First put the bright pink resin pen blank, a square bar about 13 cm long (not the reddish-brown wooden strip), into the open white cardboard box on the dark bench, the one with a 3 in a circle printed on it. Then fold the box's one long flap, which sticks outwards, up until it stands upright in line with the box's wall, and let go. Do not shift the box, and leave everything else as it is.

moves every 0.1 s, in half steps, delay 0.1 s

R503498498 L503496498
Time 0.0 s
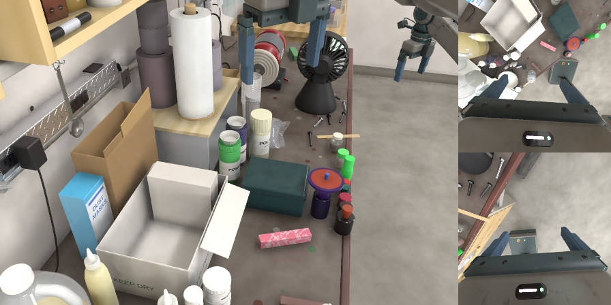C537 R654645551499600500586501550110e697624478 L519562384500600500586500551110e554516300

R502500499 L503500498
R502508499e498508501 L503506498e501504504
R503518500e498518501 L504518499e501516504
R503532500e498532501 L504532499e501528504
R503542500e498542501 L504542499e501540504
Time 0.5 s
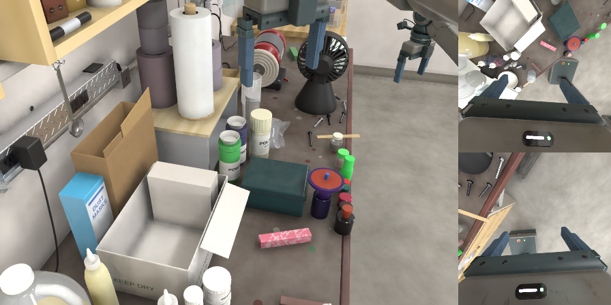C537 R654646551499600500586501550110e697625478 L519563384500600500586500551110e554518300

R503554500e500552500 L504554499e497552502
R503562498e500556500 L503562498e496560501
R503562498e499556498 L503562498e496560501
R503558498e500554500 L503556498e497556502
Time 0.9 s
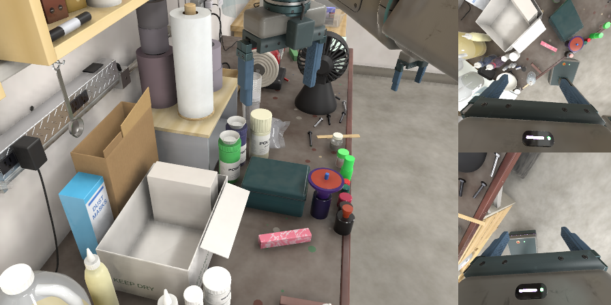C537 R654655551499600500586501550110e697633478 L519573384500600500586500551110e553527300

R502552499e498550501 L505552496e500550503
R503548498e498550501 L506548498e502544503
R504550499e498550501 L506548498e501546504
R504548499e498550501 L504546499e501544504
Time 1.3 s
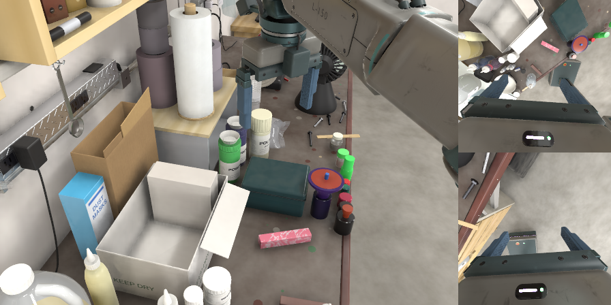C537 R654665551499600500586501550110e697643478 L519582384500600500586500551110e553537300

R503548500e498548501 L503546498e501544504
R502550499e498550501 L503550498e501546504
R502552499e498552501 L503552498e501550504
R502554499e498554501 L503554498e501552504
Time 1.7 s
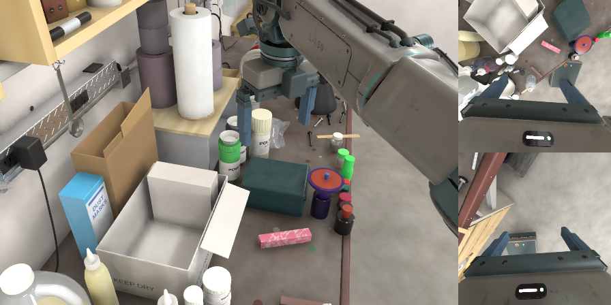C537 R654674551499600500586501550110e697651478 L519591384500600500586500551110e553545300

R502554499e498554501 L504554499e501550504
R503552500e498554501 L504552499e501550504
R504550499e498552501 L504550499e501548504
R504550499e498550501 L503548498e501546504
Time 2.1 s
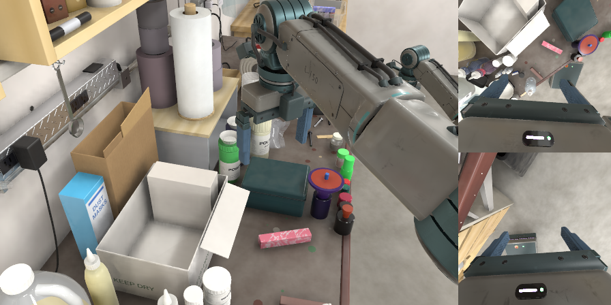C537 R654683551499600500586501550110e697661478 L519600384500600500586500551110e553555300

R503550498e498550501 L503548498e501546504
R502550499e498550501 L503548498e501546504
R502550499e498550501 L503550498e501548504
R502548499e498550501 L503548498e501546504
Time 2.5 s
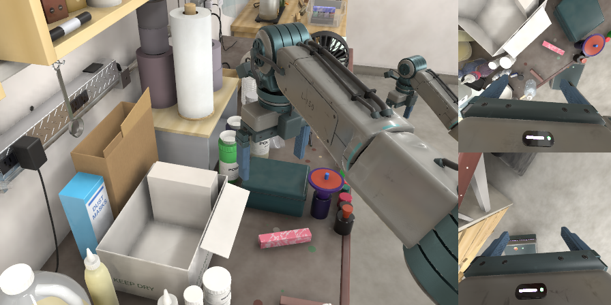C537 R654692551499600500586501550110e697670478 L519609384500600500586500551110e553563300

R502546499e498550501 L504546499e502544503
R502540499e498548504 L504540499e506536505
R503530500e498538504 L504530499e506526505
R503516500e498524504 L503516498
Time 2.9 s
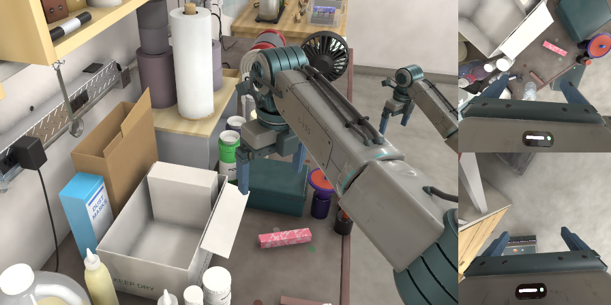C537 R654700551499600500586501550110e697678478 L519617384500600500586500551110e553571300

hold
hold
R503500498
hold
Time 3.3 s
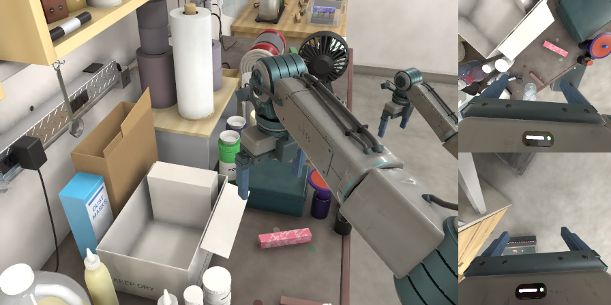C537 R654702551499600500586501550110e696681478 L519620384500600500586500551110e554574300

hold
hold
L508498504500492500460
L513500511500482500460
L518502519500470500460
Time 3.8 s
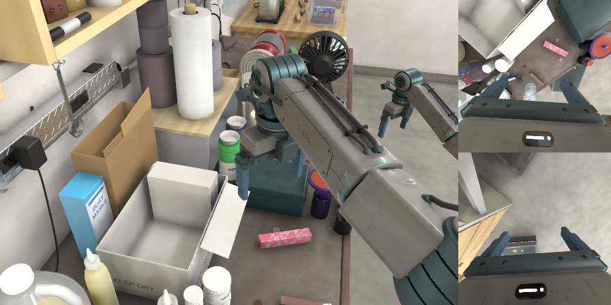C537 R654703551499600500586501550110e697681478 L519620384500600500586500551110e554573300

L521506526501462502500
L524512530501458502500
L525518531501456502500
L525522531500456500500
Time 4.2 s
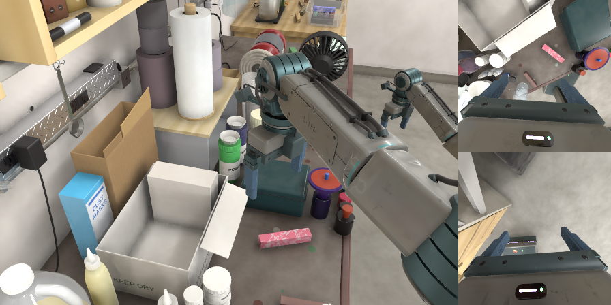C537 R654703551499600500586501550110e697682478 L521621387500600500576500565110e555568303

L524526530500456500500
L523530528500458500460
L524536527500458500479
L522540524500460500500
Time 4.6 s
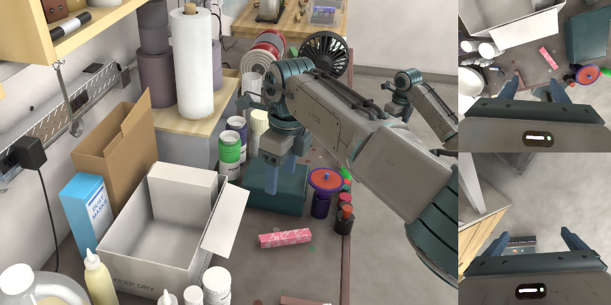C537 R654703551499600500586501550110e697682478 L525626393500600499555501584057e556563308

L522544524501460502500
L521548522501462502500
L519552523503462500500
L521554522502464499500
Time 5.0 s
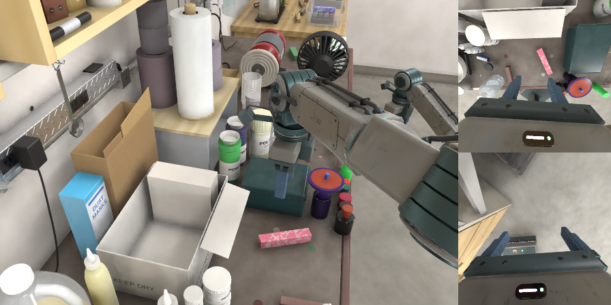C537 R654703551499600500586501550110e697682478 L528633397499600499534501594055e555561312

L518556522500464500500
L518558519500466500500
L517560520500466500500
L518562519500468500500
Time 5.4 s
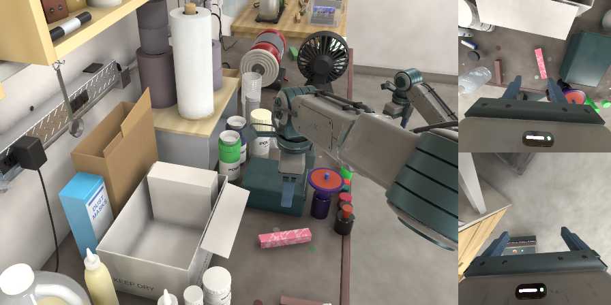C537 R654703551499600500586501550110e696682478 L531643401500600499513501599055e554560317

L517566520500468500500
L517578517501470502500
L514586517501470502500
L514584512501476502500
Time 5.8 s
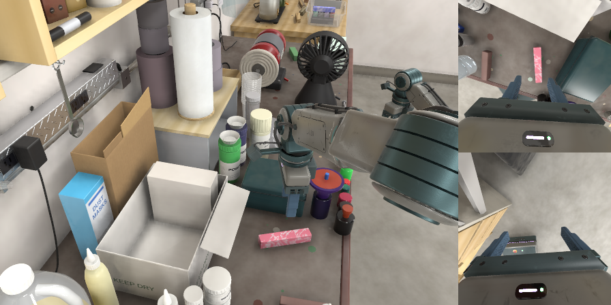C537 R654703551499600500586501550110e696682478 L533655405500600499495501600055e551559325

L510568507500482500500
L508542504
hold
hold
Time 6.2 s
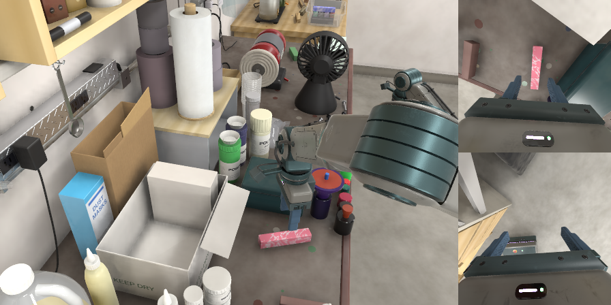C537 R654703551499600500586501550110e696682478 L534668406500600499483501598055e548561332

hold
hold
hold
hold
hold
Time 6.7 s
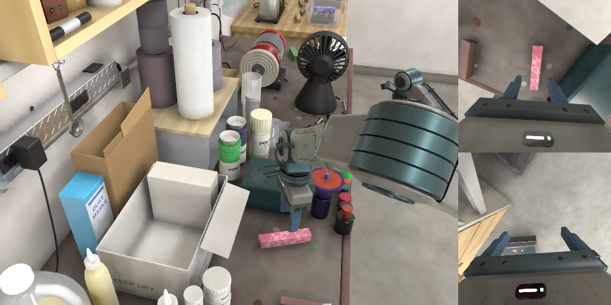C537 R654703551499600500586501550110e697682478 L534668407500600499482501598055e548561333

L503494498
L505494496
hold
hold
hold
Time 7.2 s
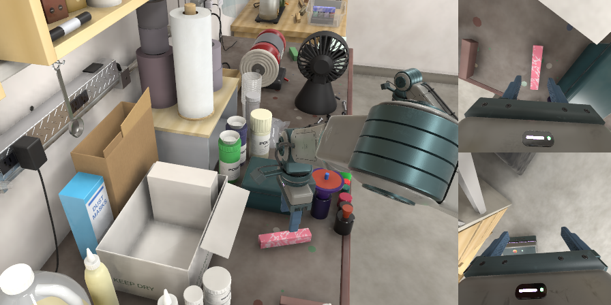C537 R654703551499600500586501550110e696682478 L535668406500600499483501598055e548561332

L502506499
L502516499
L500532500500498500500
L500544500
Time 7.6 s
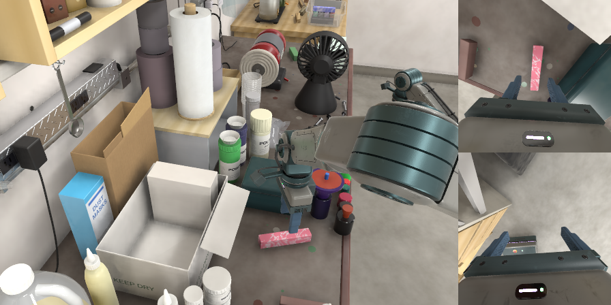C537 R654703551499600500586501550110e696682478 L535670406500600499483501598055e548562333

L500550500
L500552500
L500552500
L500552500
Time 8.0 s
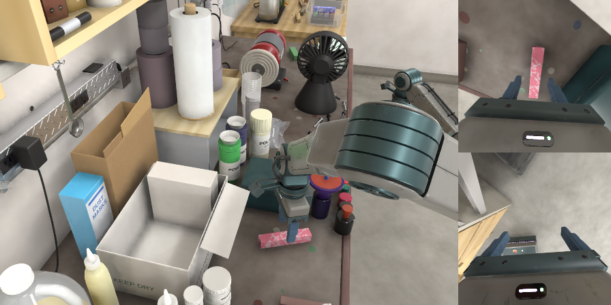C537 R654703551499600500586501550110e696682478 L534678407500600499482501598055e546564337

L502544499
L502534499
L502518499
hold
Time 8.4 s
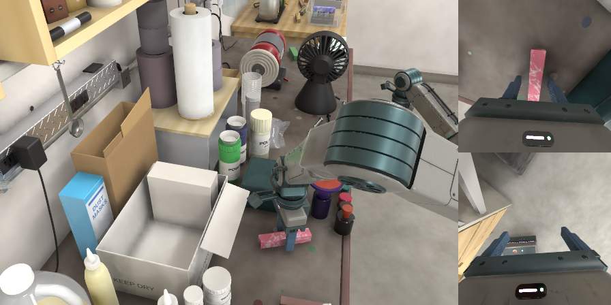C537 R654703551499600500586501550110e697682478 L534686407500600499482501598055e544567343

hold
hold
L502496499501500502460
L502496499501500502460
L503496498500500500460
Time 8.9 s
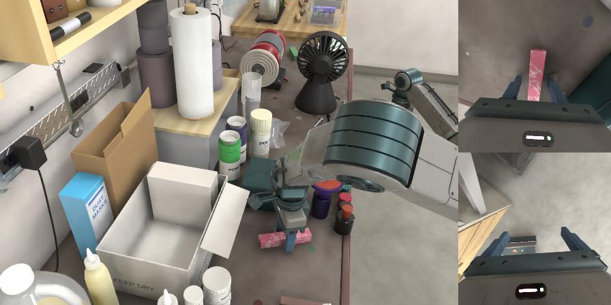C537 R654703551499600500586501550110e697682478 L534687407500600499482501598055e543567343

hold
L504496499500500500460
L503498500500500500473
hold
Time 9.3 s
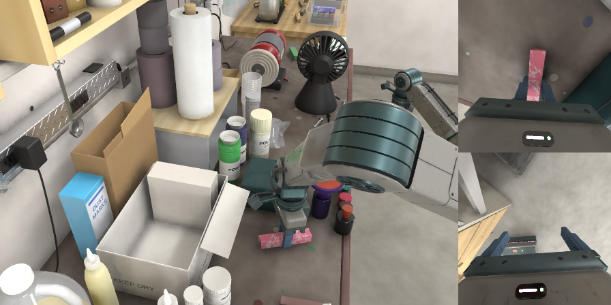C537 R654703551499600500586501550110e697682478 L534687407500600499482501598024e543567343

hold
hold
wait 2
L502480499
L502458499
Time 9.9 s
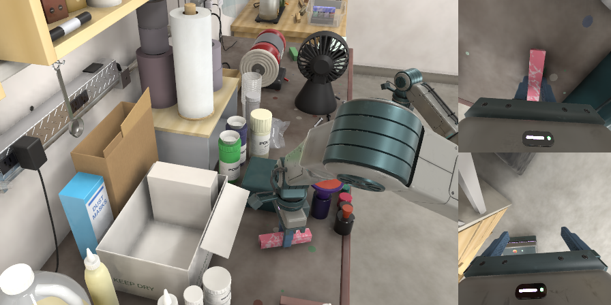C537 R654703551499600500586501550110e696682478 L534687407500600499482501598024e543567344

L502428499
L503406498
L503394498
L503388498
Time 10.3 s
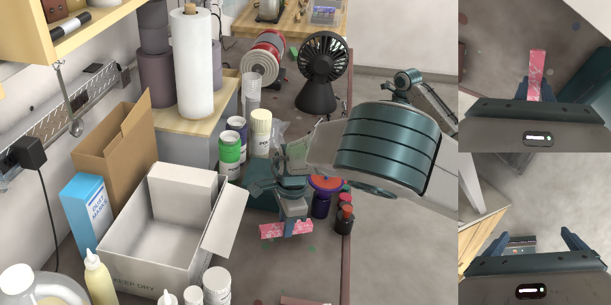C537 R654703551499600500586501550110e696682478 L533676407500600499482501598024e546564338

L495386496500502500500
L486386495
L473394490500504500500
L459408488
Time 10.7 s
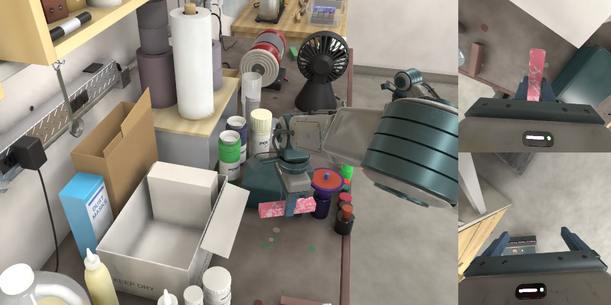C537 R654703551499600500586501550110e697682478 L532659407500600500483500598024e551559329

L438428483500506500500
L420448481500506500500
L405466477500508500500
L396480476498510501500
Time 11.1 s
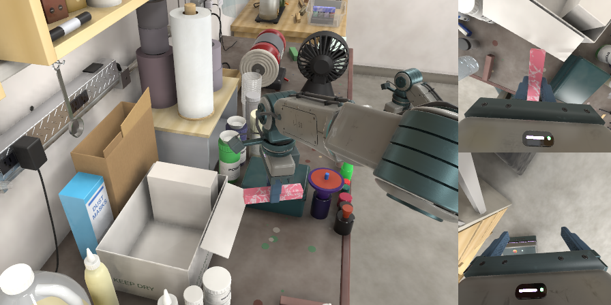C537 R654703551499600500586501550110e696682478 L521646404500600500486500599024e552558324

L395488477498510501500
L393494478500510503500
L396496482500510503500
L396496482500510503500
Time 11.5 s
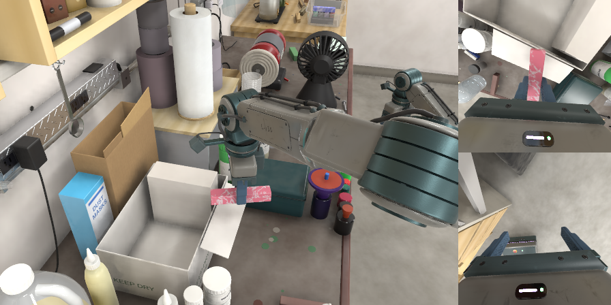C537 R654703551499600500586501550110e697682478 L503644401500600500491500600024e550562326

L396496482500510503500
L396496482501510502500
L396498482501510502500
L397500480500510500500
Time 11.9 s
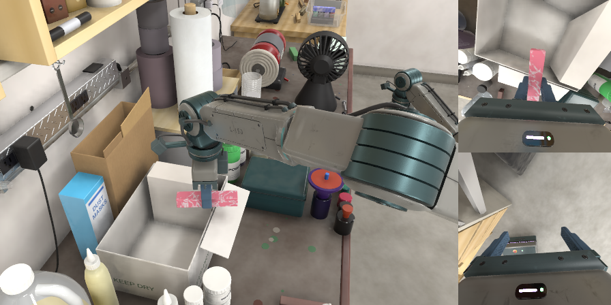C537 R654703551499600500586501550110e697682478 L485644398500600500497500600024e547564333

L400508481498508501500
L404516480500508503500
L418522482500508503500
L437520484
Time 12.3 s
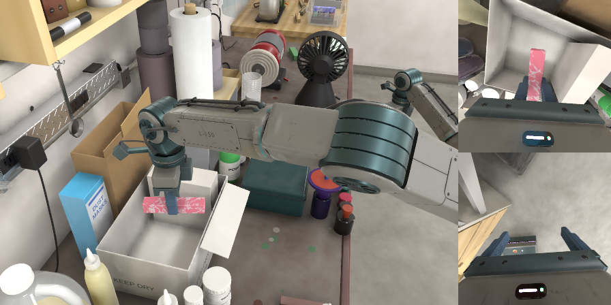C537 R654703551499600500586501550110e697682478 L468646395500600500502500600024e543568344

L465510488
L485502493
hold
hold
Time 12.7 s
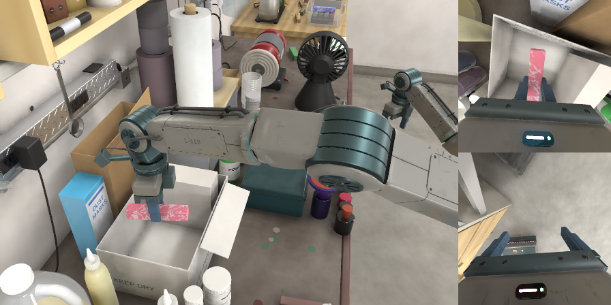C537 R654703551499600500586501550110e697682478 L461649393500600500504501600024e540573350

hold
hold
L504506499
L504518499
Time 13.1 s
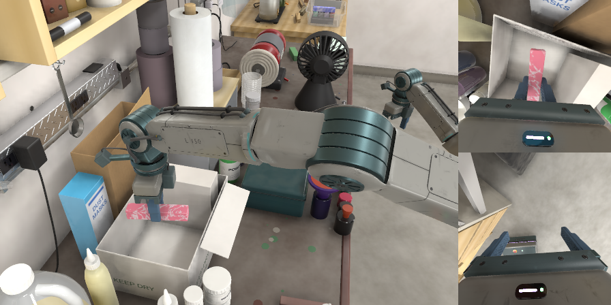C537 R654703551499600500586501550110e697682478 L461649393500600500504501600024e540573351

L504534499500502500500
L504548499
L504556499
L504560499
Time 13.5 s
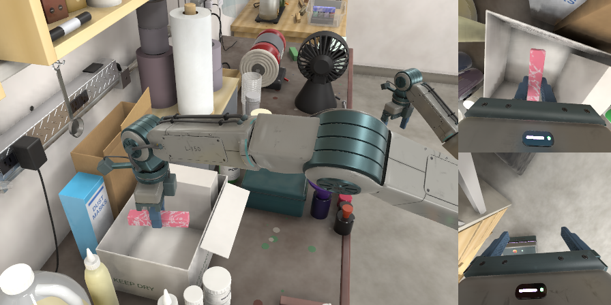C537 R654703551499600500586501550110e697682478 L461656393500600499505501600024e539575351

L504558499
L504558499
L504558499
L502558499
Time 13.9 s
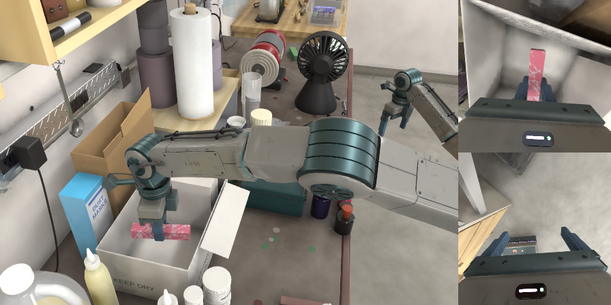C537 R654703551499600500586501550110e697682478 L461665393500600499505501600024e538579353

L502558499501502502500
L502556499
L504558499
L506556498
